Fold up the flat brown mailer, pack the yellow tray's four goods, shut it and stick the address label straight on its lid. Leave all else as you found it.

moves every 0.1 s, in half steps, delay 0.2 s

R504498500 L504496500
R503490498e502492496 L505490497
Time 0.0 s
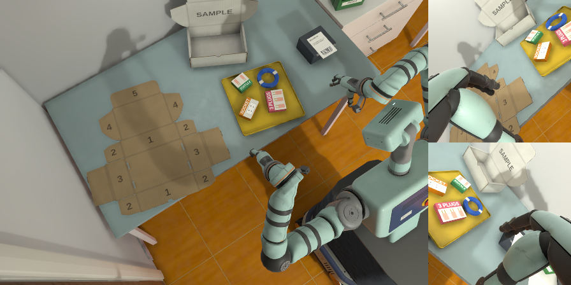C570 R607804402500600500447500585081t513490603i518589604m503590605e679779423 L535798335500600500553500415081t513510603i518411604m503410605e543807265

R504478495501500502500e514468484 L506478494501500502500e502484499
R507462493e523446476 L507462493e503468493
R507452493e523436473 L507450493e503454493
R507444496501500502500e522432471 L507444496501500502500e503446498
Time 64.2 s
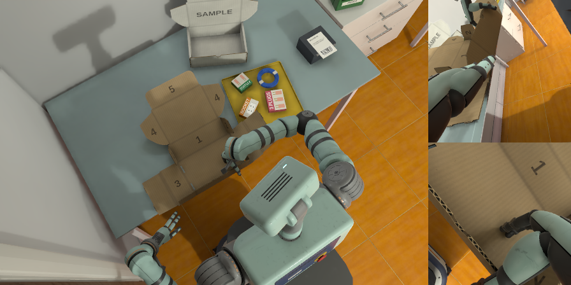C570 R512861353530588462447548570081t513495604i517589604m503590605e579825384 L450864288505599509453511412026t546413563i522379581m504371585e480858222

Rt500499500m501513498 L515508505502510499500
L534520512503522498500
L538520525502520499500
Rt500501500 L532510539500512500500e508514535
R503508501 L516504547
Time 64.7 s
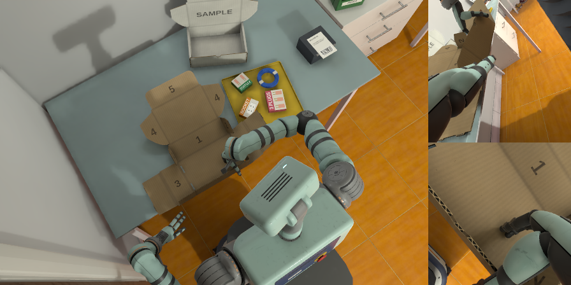C570 R512861354530588462447548570081t513494603i517589604m503590605e579824384 L454867290507599510445512418026t546413563i522379581m504371585e481858222

L497500547500502500500
Rm500514497 L483496547496504498500
L475494547491504494500
L481492548485500488500e435488540
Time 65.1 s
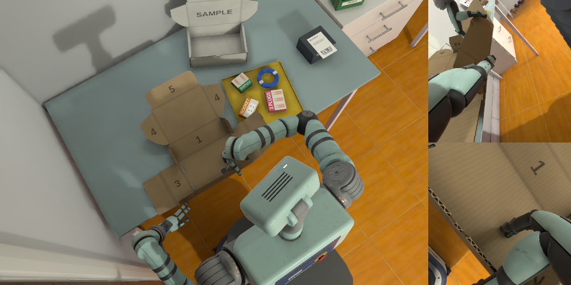C570 R512861354530588462447548570081t514494603i517589604m504589605e579824384 L456868300508599509441512420026t546413563i522379581m504371585e480861230

L495488548480498484500m498500500e436484541
Rm500514497 L509486547476494482500e440480536
L520484542474492481500m496500499e448478534
L528484536473490480500e456480531
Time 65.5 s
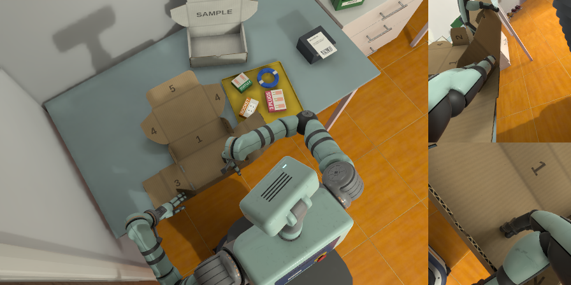C570 R512861354530588462447548570081t514494603i517589604m503590605e579824384 L454867310518598496441507419025t546413563i522379581m506371586e466858239

L535484532473490480500e463482531
L542484528474490481500
L547482522472490482500
L554482513474494486500m501499500
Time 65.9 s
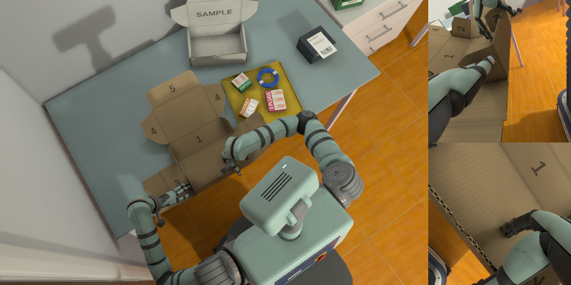C570 R512861354530588462447548570081t514494603i517589604m503590605e579824384 L460864317533592477448498415025t546413563i522380582m502372586e455853246

Rt499501500 L555484505479500490500
L558488494486502493500e499500506
L554494480493500497500t499499499i502500499m501501501e512508490
Rm503514497 L522488490t500499499e502502496
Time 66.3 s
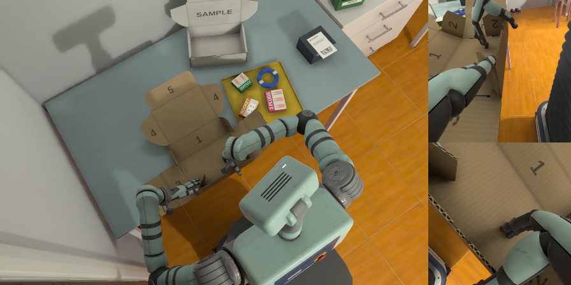C570 R512861354530588462447548570081t513494603i517589604m501590605e579824384 L472860319542583463450487415026t547413563i521380582m503370585e449849250

Rm503514497 L482474516502498499500i503500500e481488519
Rm504513497 L465468523509498499500e481486519
L466470510517498501500i502500500e496494500
Rm504513497 L471468492527500504500t501500500i502501501e508504483
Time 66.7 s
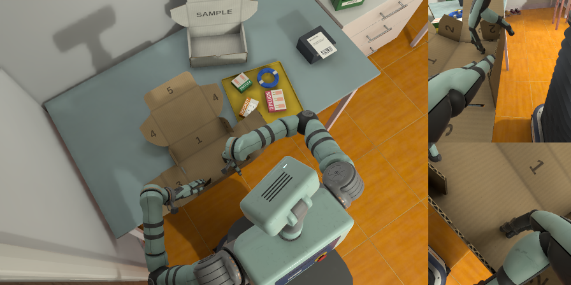C570 R513861354529588462447548570081t513494603i517589604m502590605e579824384 L474856319543582463451487414025t547412562i522379580m504371586e449849250

Rt500501500 L477470479534502504500i500501501
Rm504513497 L479472475535504503500
L479472478534504504500t499500501i498500500
R505508492t501501500m505513497 L478484474529496508500
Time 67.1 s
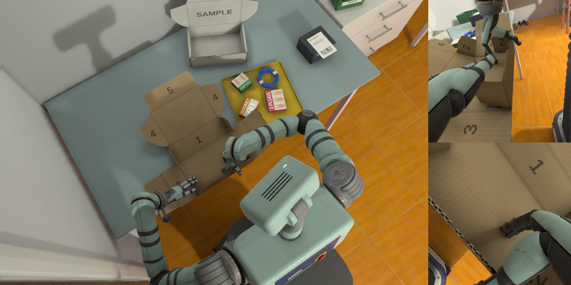C570 R513861354530588462448548570081t513494603i517589604m503590605e579824384 L468850318541589482451505413025t548413562i524380581m504371586e450850247

R511508484 L476504466523484509500e554528462
R510508482t501500501m505512498 L475514461518478510500t501500500e569532463
Rm505508499 L476516459516476511500e573530465
R505510492m505505500 L476520459516476511500t499500500
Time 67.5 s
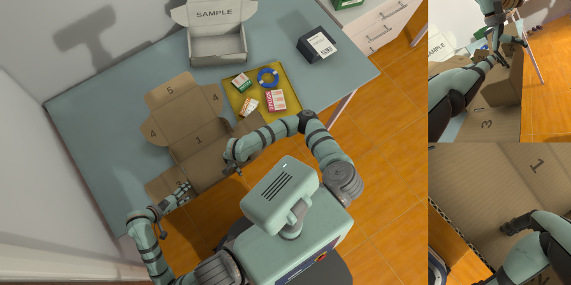C570 R514861353529588463448547571081t514495603i517589604m503595603e580824384 L462849312536593504456521413025t547413563i522380581m504371586e458854239

Rt500501500m506503501 L476526459516476511500t498499500
Rm506501501 L480536454515478512500t497499500
Rm506500502 L484552449515478512500t496498500e604514476
Rm506499502 L487564444512480511500t499500500e604502466
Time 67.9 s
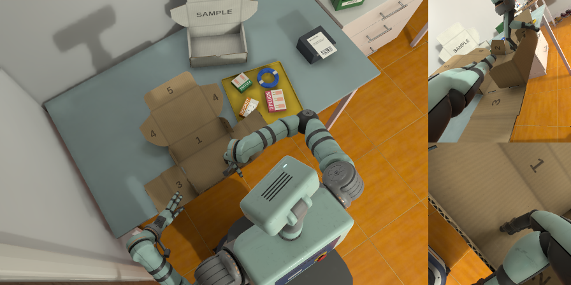C570 R514861352529588463447547571081t514494604i517589604m503597603e580824384 L457854303526594523471530409025t547413563i522380581m504371586e476860232

Rt499500500m505497502 L490570440510480512500t501500500e595490460
Rm505496502 L490570440510480512500t502501500e588482460
Rt499501500m505495502 L491570442512480511500e576478463
Rm505494502 L494550458508488509500t497499500e550484475
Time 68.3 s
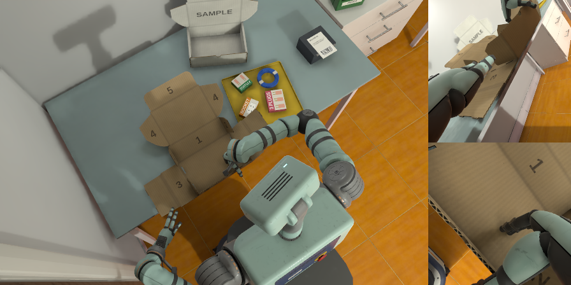C570 R514861352529589463447546571081t514494603i517589604m503596604e580824384 L453869291513593535483537409025t546413563i522380581m504371586e499861225

Rm505493502 L498520482t499500500e518494491
Rm504493503 L499500498499498503500t501500500e502498499
Rm503494503
Rm502495502 Lt501500500
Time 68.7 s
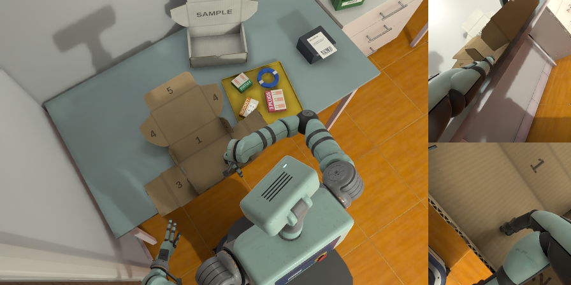C570 R514861352529588463447547571081t513494603i517589604m505592604e580824384 L452878284506591540488541410024t545412563i522380581m504371586e510858220

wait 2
Lt501500500
Rm500497502
L502498499t499500500
Lt498499500
Rm499497502 Lt497499500
Lt496498500
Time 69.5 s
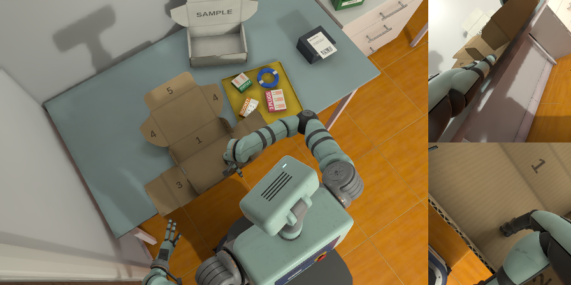C570 R514861352529588463447548570081t513494603i517589604m506590605e580824384 L452878284505591540488541409025t547413562i522380581m504371586e510858220

Rm499497501 Lt499500500
Rt501501500m498497501 Lt501500500
Lt504502500
Rm498497501
Lt502501500
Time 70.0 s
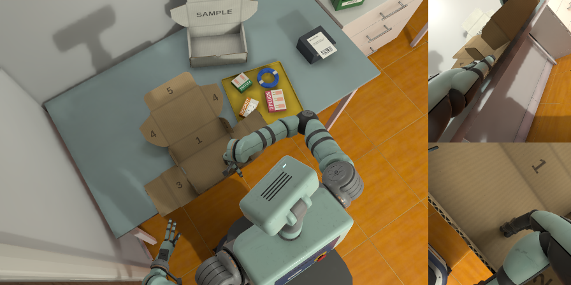C570 R513861352529588462447548570081t513494603i517589604m505589605e580824384 L452878284505591540488541409025t546412562i522380581m504371586e510858220

Rm498499501 Lt496498500
Rm498500501 Lt498499500
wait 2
Rm498501501
hold
Rt501500501m497501501
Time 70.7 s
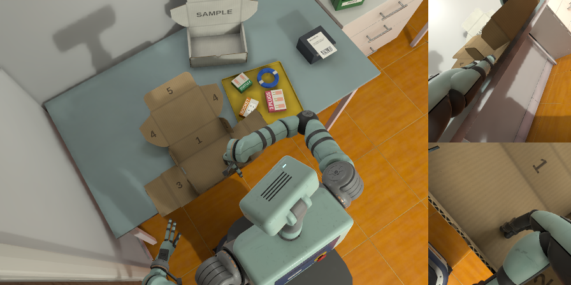C570 R514861352529588462447548570081t513494603i517589604m504588605e580825384 L452878284505591540488541409025t547413562i522380581m504371586e510858220

Rm497502501
hold
hold
hold
Rm497502501
Rm497503501
hold
hold
hold
Rm497504500
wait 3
Rm497505499
hold
hold
Rt501502500
hold
hold
Rm497505500
Rt501500500
Rm497506500
hold
hold
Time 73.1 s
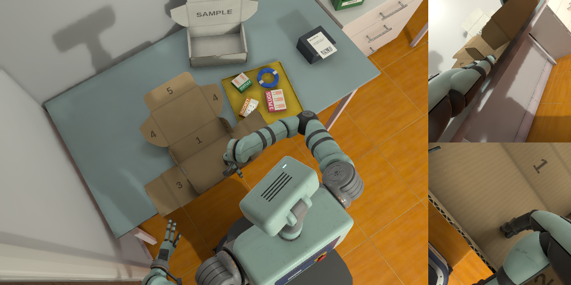C570 R514861351529588462446548569081t514494603i517589604m503589605e580825384 L452878284505591540488541409025t547413562i522380581m504371586e510858220

hold
hold
Rt500501500
Rm497507500
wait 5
Rm498508499 L508534512504498500500e508500502
L511568524506496498500e512498500
L501550538504496500500e490500495
L489514550e464502492
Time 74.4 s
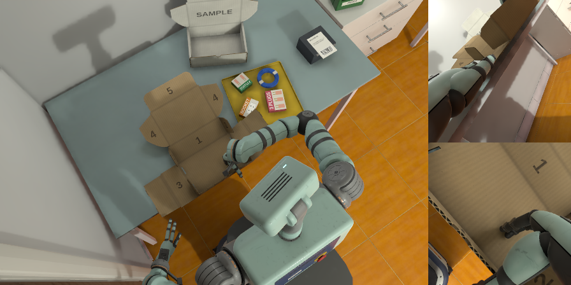C570 R514861351529588462446548569081t514494603i517589604m503589605e580825384 L452881285505591542488542410025t547413562i522380581m504371586e511858220

L484486546500502500500e451500487
L486468533500504500500e447494477
L491454523501506502500e444488469
Rm497509499 L495446515501510502500e448488474
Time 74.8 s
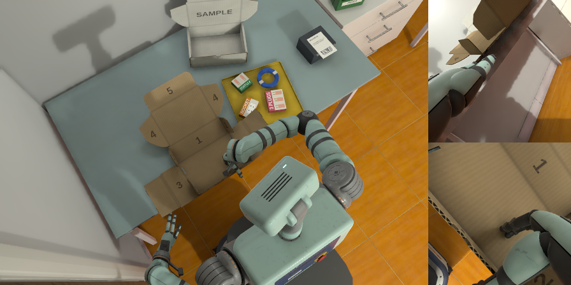C570 R514861352529588462447548570081t514494603i517589604m504589605e580825384 L451887294506590543490544411025t547413562i522380581m504371586e505858218

L498444518500514500500e445492488
L499444527500518500500
L503446534502520499500i500499500
Rm498508499 L509450537502520499500
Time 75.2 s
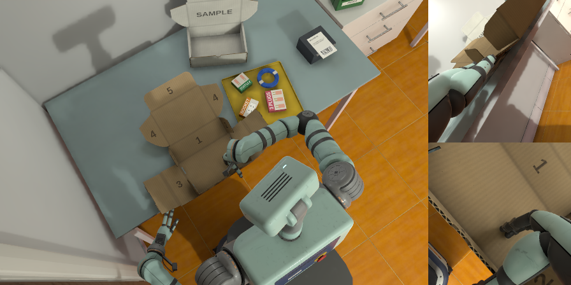C570 R514861351529588462447548570081t514494603i517589604m503589605e580825384 L449876298508590543483543412024t547413562i522381582m504372586e493855213

L512452537500522500500i501498498
L516454540500524500500i501500500
L520458542502526499500i500501500
L525464543502528499500i500497496e441496541
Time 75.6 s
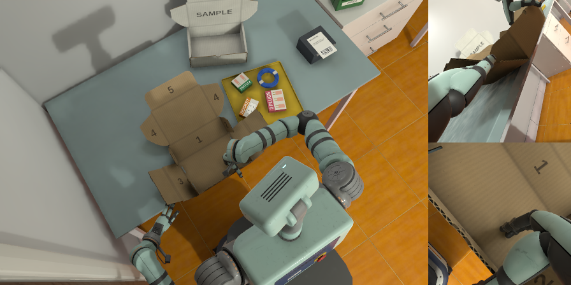C570 R513861351529588462447548570081t514494603i517589604m503590605e580825384 L450865306515590541469544416024t547413562i522381583m504371586e477853215

L528472544500530500500e447498546
Rm499508499 L534480545500530500500i500497496
L537486545500530500500i500500499m500499499
L532490539500526500500m500499498
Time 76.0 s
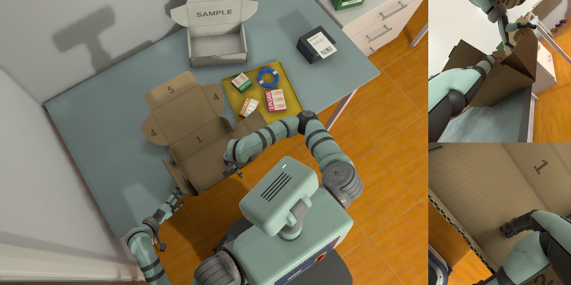C570 R513861351529588462447548570081t514494603i517589604m503590605e580825384 L455858315524590537452544424024t547413562i522381584m504372587e464852223

L506496506499508503500i500500499
Rt500501500 L476500470498490504500i500497496m500498498
L464504452497480502500m501500500e520494454
L464508452495478503500m501500500e528498455
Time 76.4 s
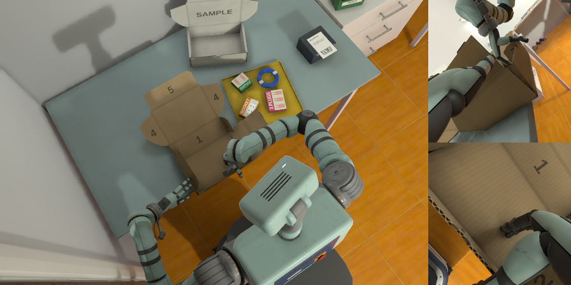C570 R513861352529588462447548570081t514494603i517589604m503589605e580824384 L460857321529590532440543433023t547413562i522383586m503372586e457851230

L471518459493474504500m501499500
Rm499508499 L477526465493470504500m501499500
Rt499500500 L480530465492470505500m500499500
R504508500 L479528468491470504500
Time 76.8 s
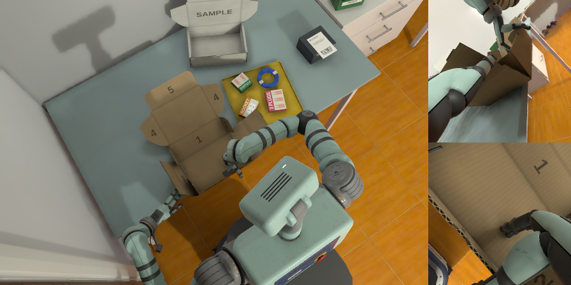C570 R514861351529588462447548570081t514495603i517589604m503590605e580824384 L452859311521592533452540422024t547413562i522382585m504371585e463850220

R500508507 L477512491488470496500m500499499
R496508512 L473496517485472488500
L470490531484474482500e462496527
R500506507 L471488533484474482500e461496528
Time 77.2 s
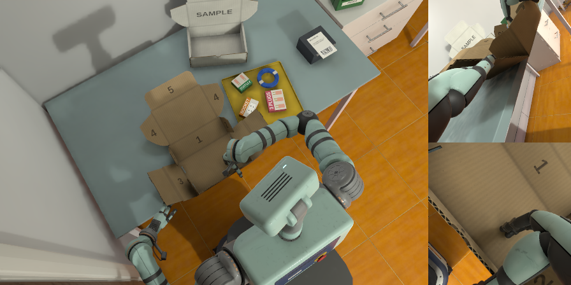C570 R513861352530588462447548570081t513494603i517589604m504588605e580825384 L447865306514594531471533410024t547413562i522382584m504371586e470851214

R502506503t500501500m499514497 L472486530484474482500e460492526
Rm499516497 L472488530484472482500
Rm498517496 L472488530485472484500
Rm498518496 L472488530485474484500
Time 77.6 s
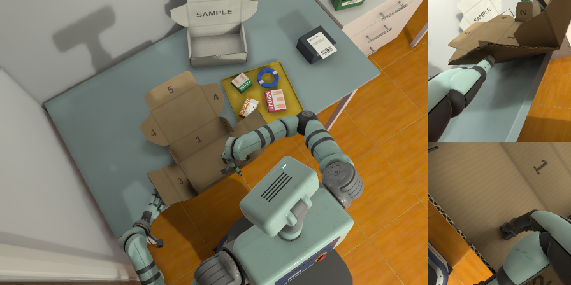C570 R513862353530587461447549569080t513494603i517589604m504585606e579825384 L440863312522595522494524403025t547413562i522382584m504369584e461849220

Rt501500500m498518496 L472488530484474482500
Rm498519495 L469488530484474482500
Rm498520495 L469488530485474484500
R500498500500500500500m498520495 L500500500500500500500
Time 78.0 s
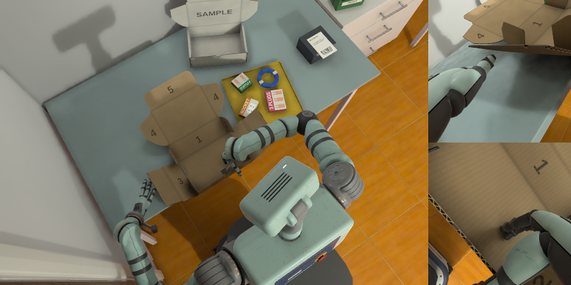C570 R513861353530587461447549569080t513495603i517589604m503585606e579825384 L434861318531594516517511402025t547413562i522382584m504369584e452846226

Rm498519495
Rt499499501
Rt499498501
Rt499497501m500512497 L500498500500500500500
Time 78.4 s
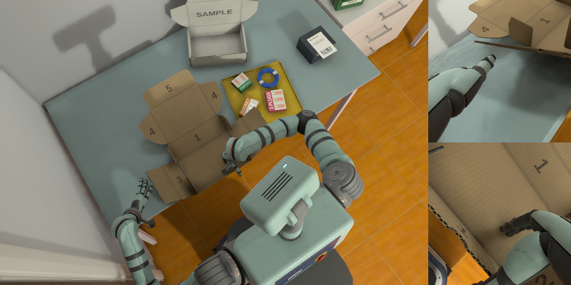C570 R513861353529588462447548570081t514494603i517589604m503593605e579824384 L433861320533593514521507403025t547413562i522382584m504369584e450845227

Rm500510497
Rm500509498
Rt500501500m500508498
R501506502t500501500m500507498
R501514502t500501500m501506499
R499516503495500496500t500504501i500498501m501502500
